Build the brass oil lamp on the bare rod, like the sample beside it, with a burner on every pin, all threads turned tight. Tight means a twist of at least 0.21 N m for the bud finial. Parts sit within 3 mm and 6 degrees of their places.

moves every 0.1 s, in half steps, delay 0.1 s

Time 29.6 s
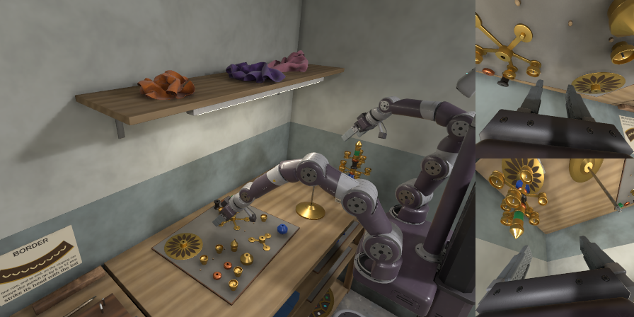C526 R633618562465579551417500444094e691574475 L483691492445579528454500411045e563603449

L504520394500482500500
L503522411498484499500
L501518433498488499500
L500510458
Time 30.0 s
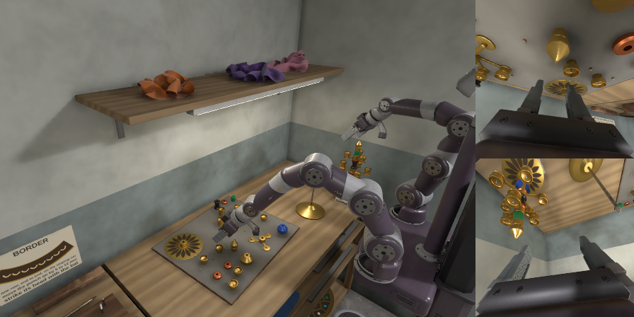C526 R633618562465579551417500444094e691574475 L483695473442579522465500406045e563602442

L499504478500496500500
hold
hold
hold
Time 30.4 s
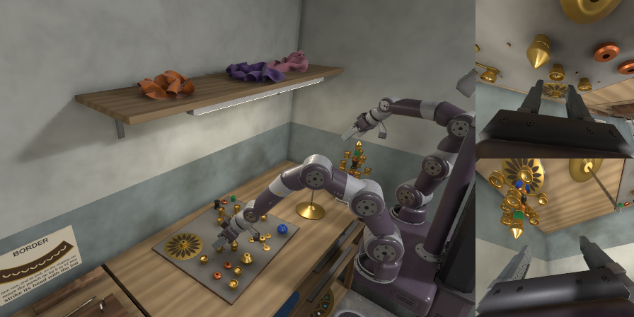C526 R633618562465579551417500444094e691574475 L483696470442579520467500406045e562602441

L501510498
Re499500502 L501522498e483508504
L501526498
L501520498
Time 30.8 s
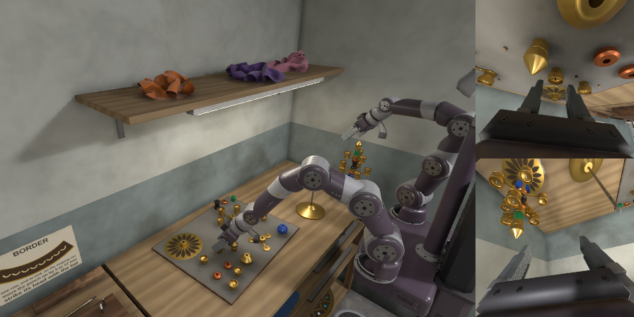C526 R633618562465579551417500444094e691574475 L483700469442579520467500406045e560603442

L501510498
L503502499
hold
hold
hold
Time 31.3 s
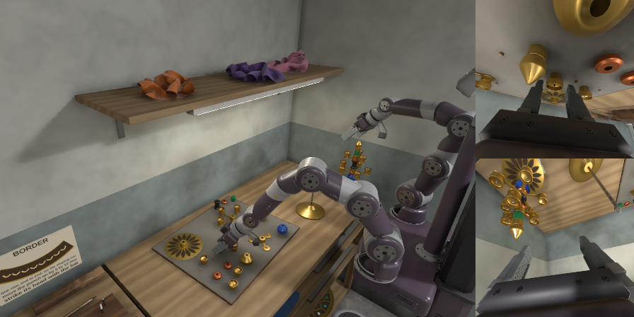C526 R633618562465579551417500444094e691574475 L483701469442579520467500406045e559604442

hold
hold
hold
L502498501
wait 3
L503498499500498500460
L503498499500498500460
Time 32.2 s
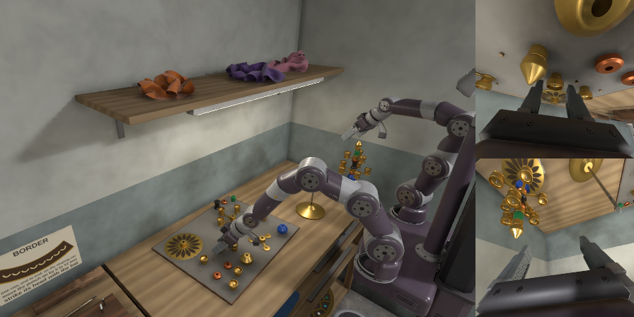C526 R633618562465579551417500444094e691574475 L483701469442579520467500406042e559604442

L503498499500500500469
hold
L500488500
L502470501
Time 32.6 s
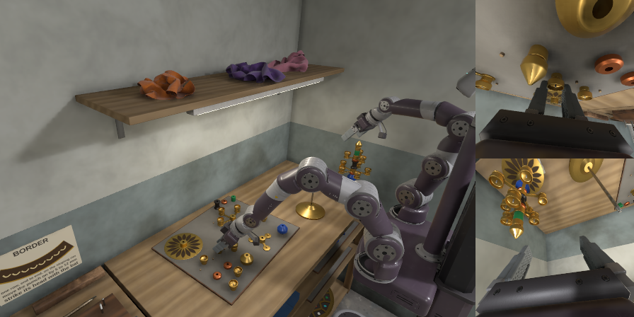C526 R633618562465579551417500444094e691574475 L483701469442579520468500405030e560604442

L506454509500502500500
L514448523500506500500
Re501500498 L525452543499510502500e534480509
L538464568499516502500
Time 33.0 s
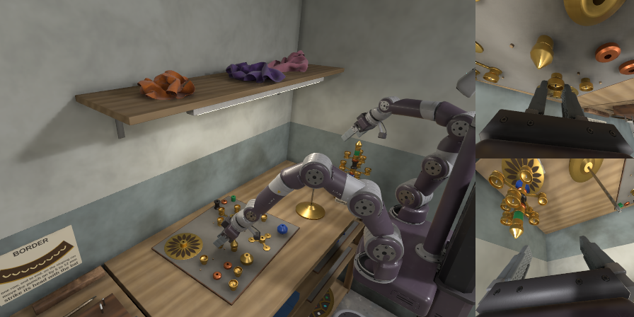C526 R633618562465579551417500444094e691574475 L484693472443579522465500406030e565599443

L546480585500520500500
L552496595500522500500
L554506599500522500500
L554512599500522500500
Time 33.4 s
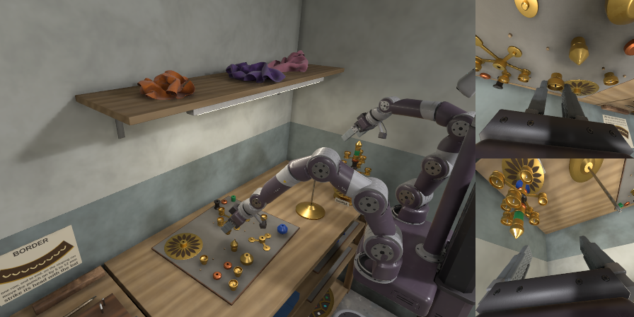C526 R633618562465579551417500444094e691574475 L494690489446579529452500412030e570598449

L556516600500522500500
L557518598500522500500
L555518595502522501500
L552518591502520501500
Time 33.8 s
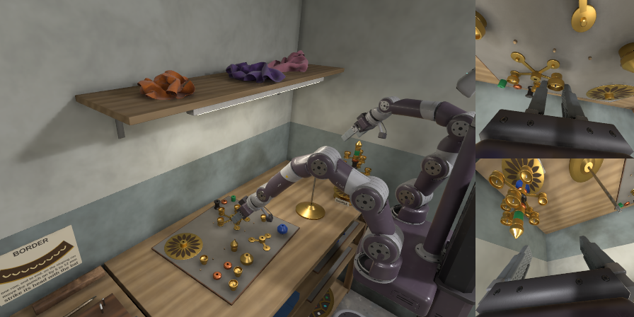C526 R633618562465579551417500444094e691574475 L504693509451579537439500421030e572601457

L545516577500516500500
L534510556501512498500
L522506532
L512502515
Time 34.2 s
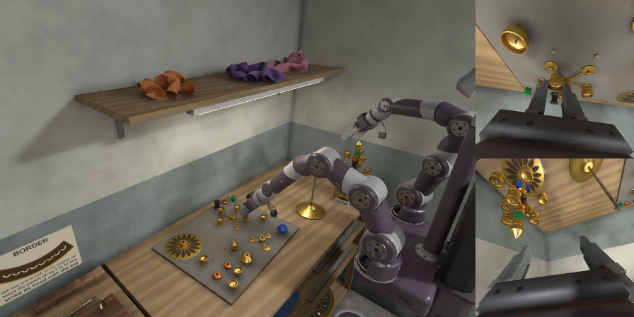C526 R633618562465579551417500444094e691574475 L511696523455579542431500427030e574604463

L505498503
hold
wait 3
L499498497
hold
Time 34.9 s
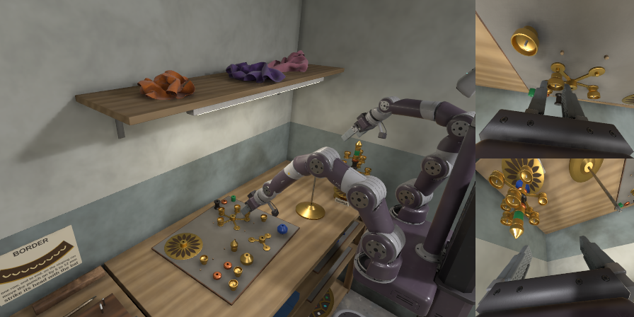C526 R633618562465579551417500444094e691574475 L512697524456579543431500428030e574604464

hold
hold
L502500497
L504502498
L504506498
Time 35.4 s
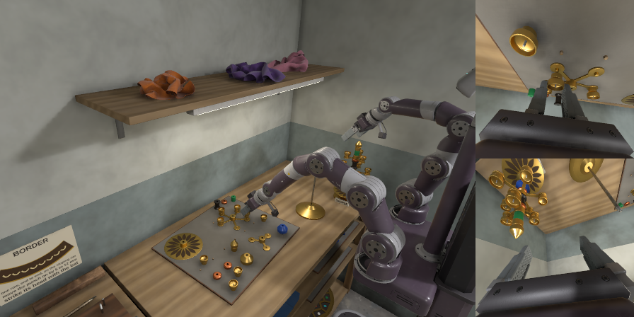C526 R633618562465579551417500444094e691574475 L512697524456579543431500428030e574604464

L504508498
L502508497
L501508498
L501508498
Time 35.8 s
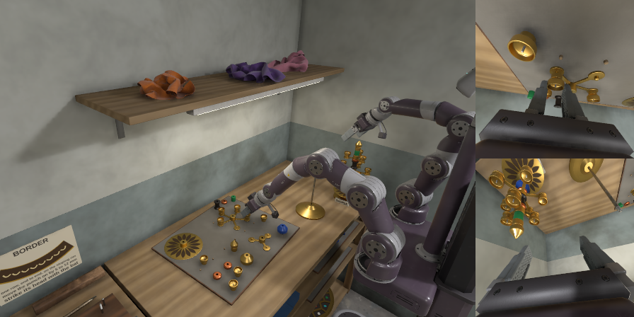C526 R633618562465579551417500444094e691574475 L513699524456579543431501428030e573606464

L501508498
L501506498
hold
hold
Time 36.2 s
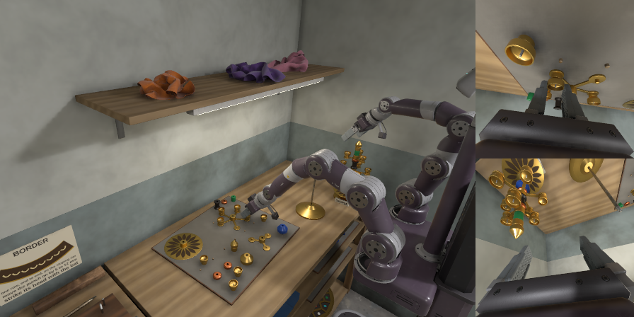C526 R633618562465579551417500444094e691574475 L512700524456579543431501428030e573607464

L501500498
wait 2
L501500498499502502515
hold
L500498500500500500500
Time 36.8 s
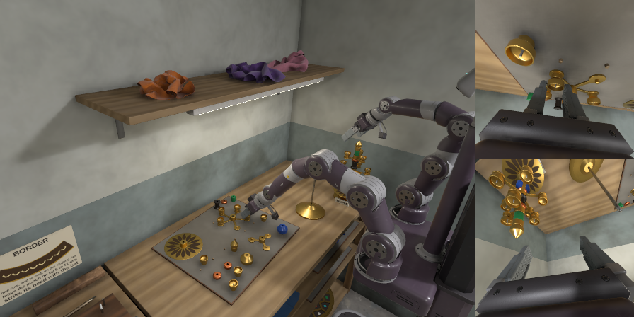C526 R633618562465579551417500444094e691574475 L513701523456579543430500428045e573607464

hold
L501488498
L499470497
L492454483500496500500
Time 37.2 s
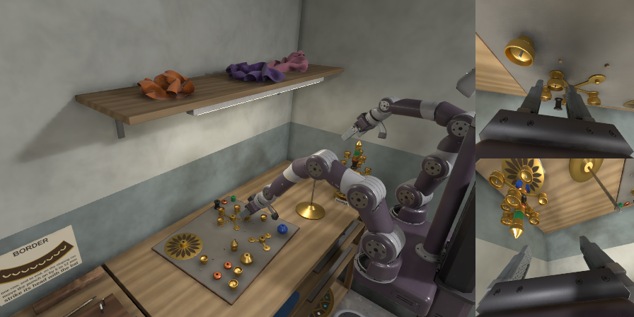C526 R633618562465579551417500444094e691574475 L512700523456579543431500428045e574605464

L480448464500492500500
L464456440500486500500
L450470420500482500500
L441484405500478500500
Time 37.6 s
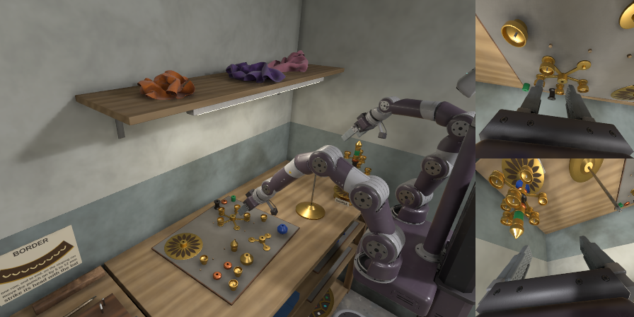C526 R633618562465579551417500444094e691574475 L507690515453579539436500423045e574600457

L438494399500476500500
L438500399500476500500
L436504397500476500500
L436508397499476502500
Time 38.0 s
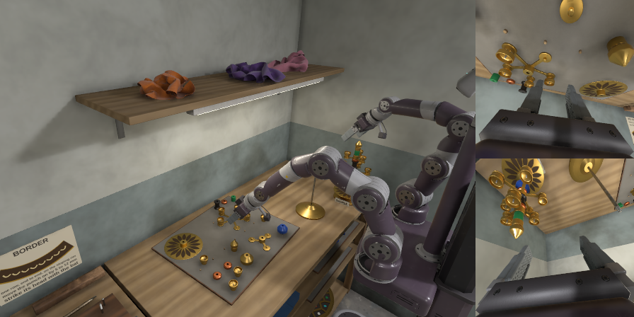C526 R633618562465579551417500444094e691574475 L495690495447579531449501414045e569599449

L437512396499476502500
L437512396499476502500
L439514397500476500500
L440514400500478500500
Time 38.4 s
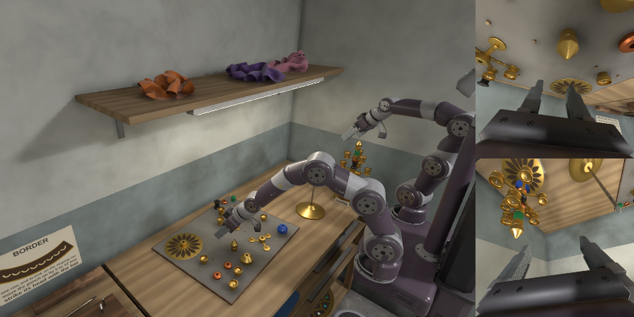C526 R633618562465579551417500444094e691574475 L482692475443579522464500407045e563602442

L442516403499480502500
L451512416499482502500
L466508437499486502500
L481504462
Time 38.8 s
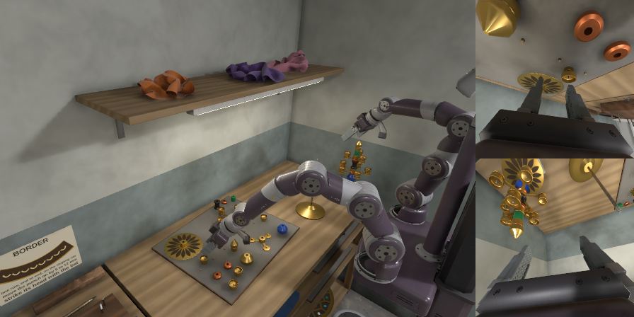C526 R633618562465579551417500444094e691574475 L471695457441579514477500403045e557606436

L492500483
L499498494500498500500
hold
hold
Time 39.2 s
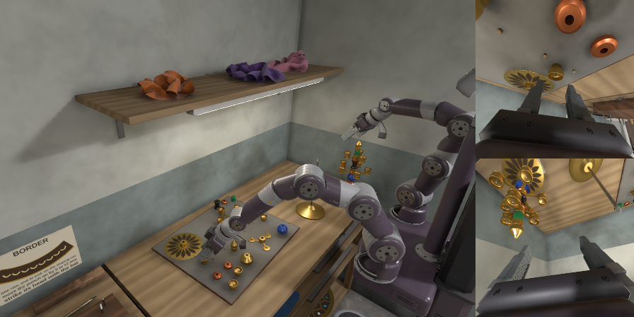C526 R633618562465579551417500444094e691574475 L469696454440579513480500402045e556607435

hold
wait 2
L502498501
hold
hold
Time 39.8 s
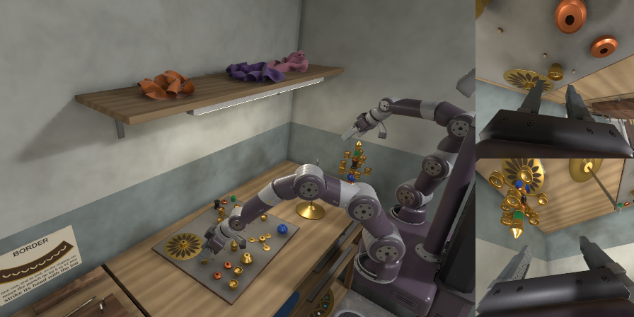C526 R633618562465579551417500444094e691574475 L469696454440579512480500402045e556607435

hold
L503508502
L502520504500502500500
L502524504
L502520501
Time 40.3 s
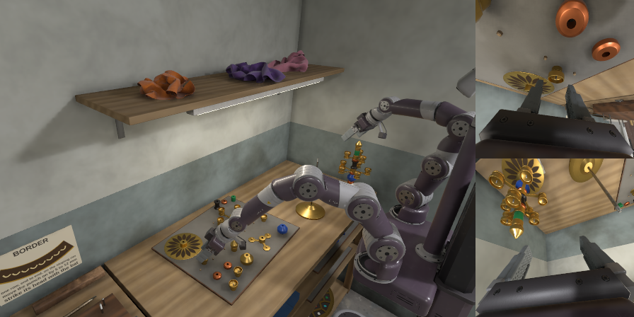C526 R633618562465579551417500444094e691574475 L469699455440579513479500402045e555609436

L503510499
L503502499
hold
hold
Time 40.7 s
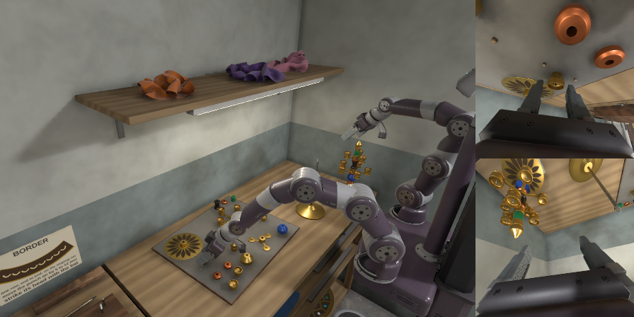C526 R633618562465579551417500444094e691574475 L469701455440579513479500402045e554610436

L503498499500500500460
L503498499500500500460
L503498499500500500469
hold
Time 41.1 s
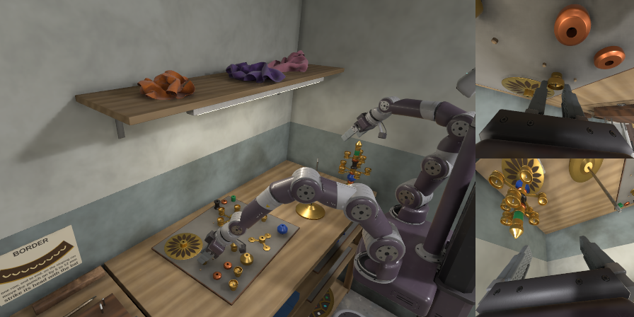C526 R633618562465579551417500444094e691574475 L469701455440579513479500402030e554610436

L502488501
L502472501
L506454509499502502500
L515446521499504502500
L528452543500508500500
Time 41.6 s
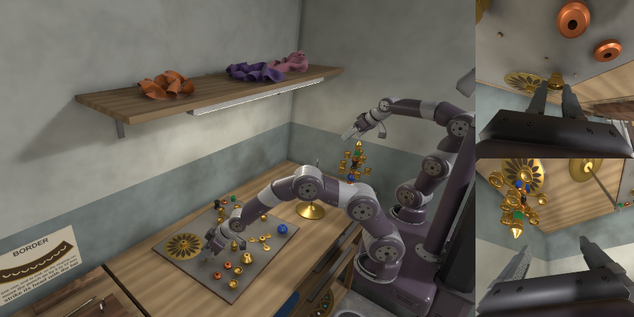C526 R633618562465579551417500444094e691574475 L470695456440579513478500402030e558605436

L539464566500514500500
L548480583500518500500
L554496592500520500500
L557506594501522498500
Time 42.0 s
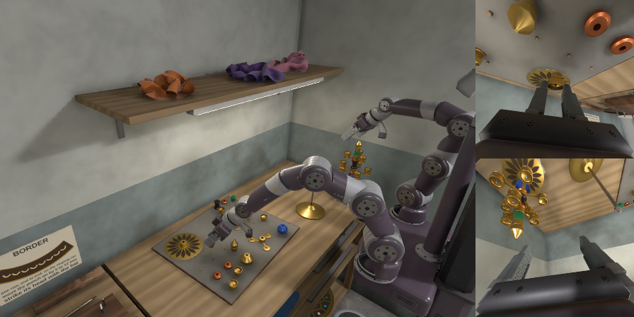C526 R633618562465579551417500444094e691574475 L478689470441579519469499405030e563601442

L559512595501522498500
L557514594502522501500
L557518594502522501500
L557518591500522500500
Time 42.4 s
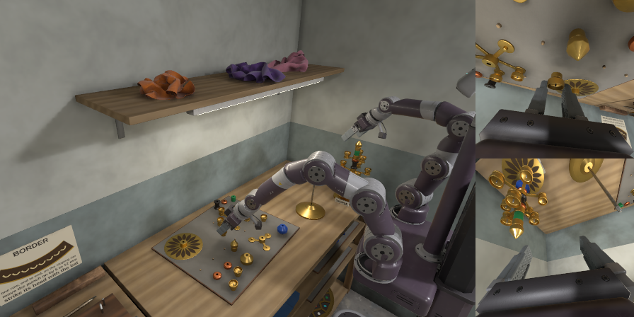C526 R633618562465579551417500444094e691574475 L489692489445579528454500411030e567601449

L554518587500520500500
L544514574500518500500
L535510554502512501500
L522504532502506501500
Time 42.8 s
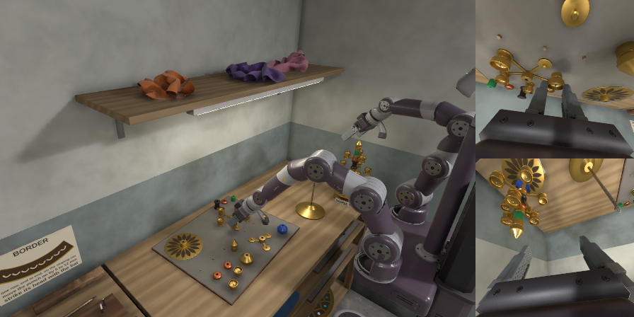C526 R633618562465579551417500444094e691574475 L498696505449579535443499418030e569604456

L512500515
L505498503500502500500
L503498499
hold
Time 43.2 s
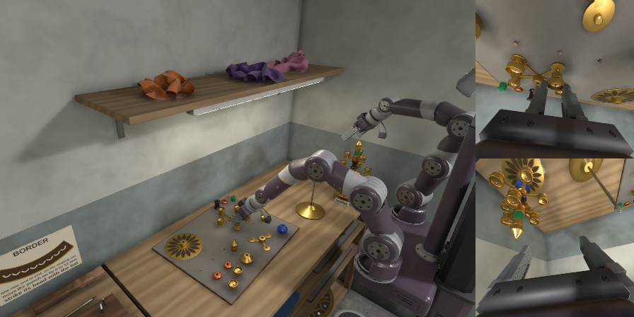C526 R633618562465579551417500444094e691574475 L500696508450579536441500419030e570604457

hold
L501500498
L498504499
L498508499
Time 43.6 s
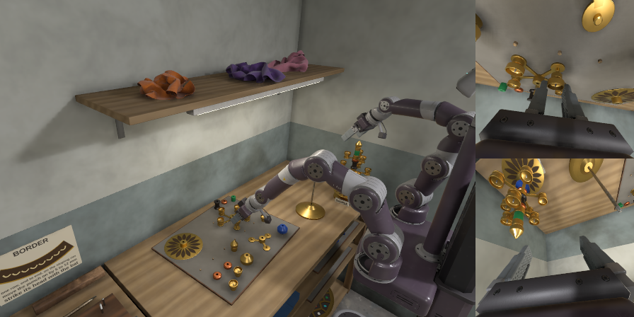C526 R633618562465579551417500444094e691574475 L500697508450579536441500419030e569604457

L500508500
L501506498
L503506499
L503510499
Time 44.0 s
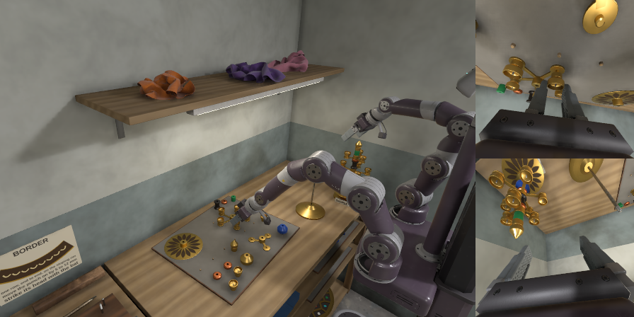C526 R633618562465579551417500444094e691574475 L500698508450578537441500419030e569605457

L503514499
L503518499
L500500500
hold
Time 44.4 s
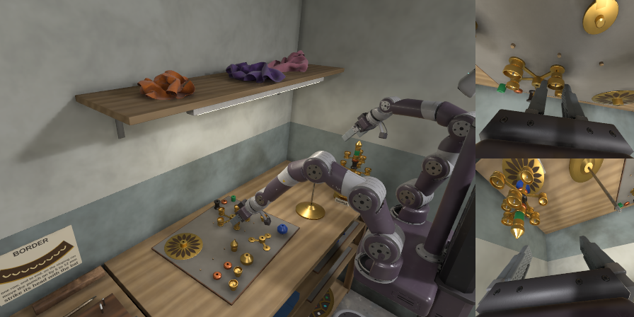C526 R633618562465579551417500444094e691574475 L500698508450578537441500419030e569605457

L500500500
hold
hold
hold
L503502499
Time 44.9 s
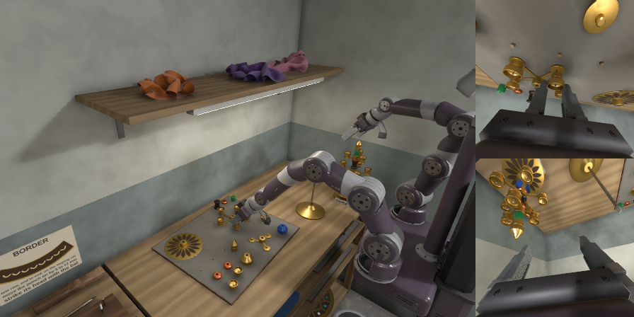C526 R633618562465579551417500444094e691574475 L500698508450578537441500419030e569605457

L501504498
hold
L499506497
L499506494
L501506494
hold
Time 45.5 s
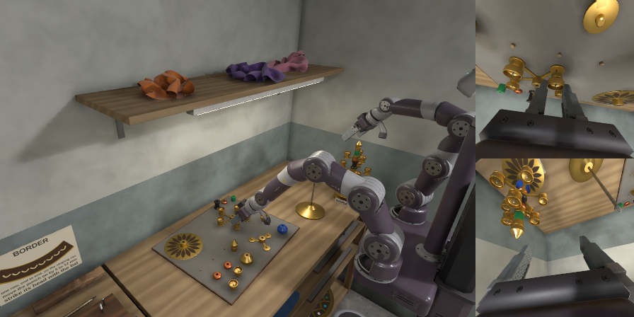C526 R633618562465579551417500444094e691574475 L500698508450578537441500419030e569605457

L504506493
L505506496
L507508497
Re501500498 L501502503e507510497
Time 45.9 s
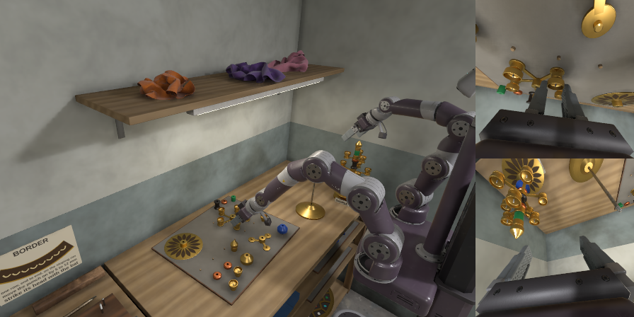C526 R633618562465579551417500444094e691574475 L501700507450579536441500419030e569605457

L502496504e509510496
Re500502500 L501494503e507508497
L500496504
L496496502
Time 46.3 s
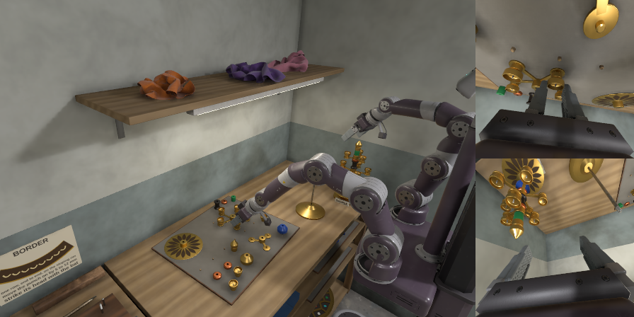C526 R633618562465579551417500444094e691575475 L500699508450579536441500419030e570607457

L497498501
L497498498
L498498496
hold
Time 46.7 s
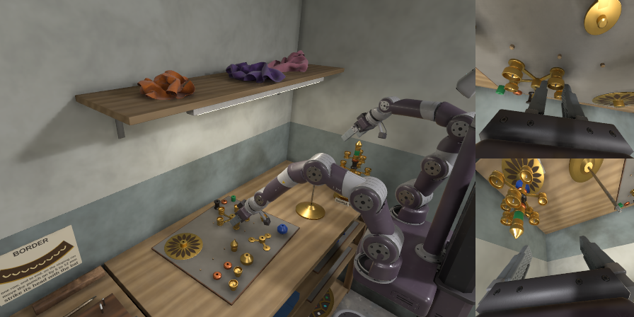C526 R633618562465579551417500444094e691575475 L500699508450579536441500419030e569607457

hold
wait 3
L501500498
L501502498
L503504499
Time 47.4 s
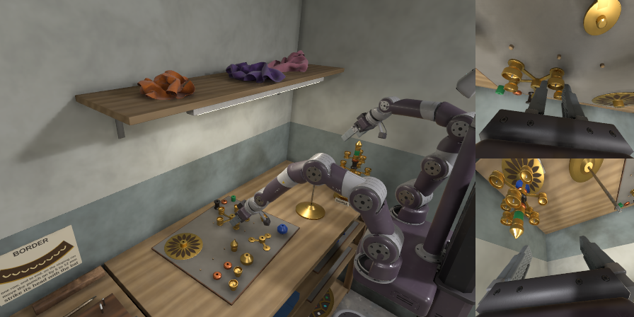C526 R633618562465579551417500444094e691575475 L500700508450579536441500419030e569607457

L503504499
hold
hold
L501502498501500498511
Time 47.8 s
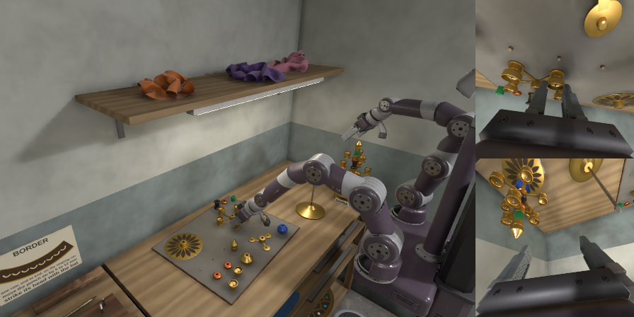C526 R633618562465579551417500444094e691575475 L500700508450578537441500419030e569608457

hold
hold
L500496500500500500500
L501486498
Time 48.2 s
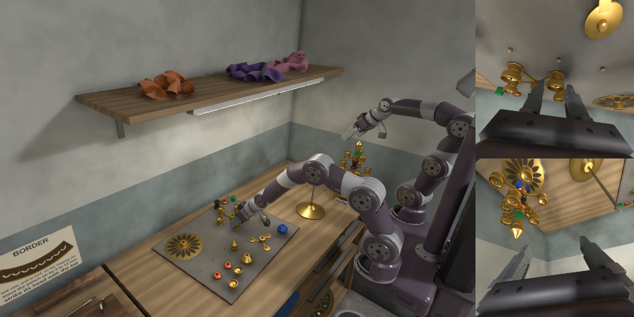C526 R633618562465579551417500444094e691575475 L500701508450579536441500419041e569608457

L499470497
L490458494500498500500
L473454483500494500500
L451458470500490500500
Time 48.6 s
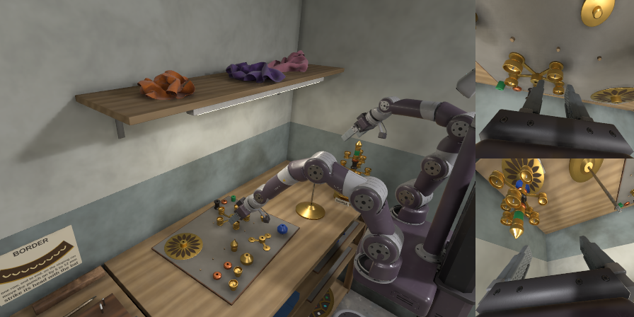C526 R633618562465579551417500444094e691575475 L497694507450579535443500418041e570604455

L428470456500486500500
L415486448500482500500
L410498445500482500500
L410504445500484500500
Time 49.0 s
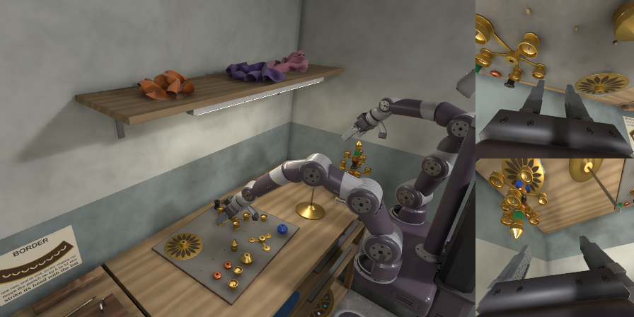C526 R633618562465579551417500444094e691575475 L481690497447579530452501412041e563607452

L410508445499484502500
L411514446499484502500
L411518443499484502500
L414520445499486502500
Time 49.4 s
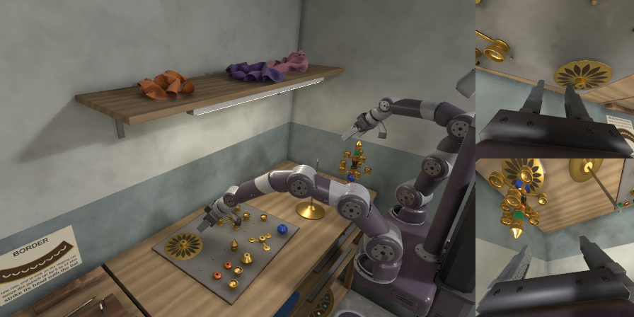C526 R633618562465579551417500444094e691575475 L462693486444580523462500408041e552618449

L418522450501486503500
L434520459501488503500
L453516469
L474508482499496502500
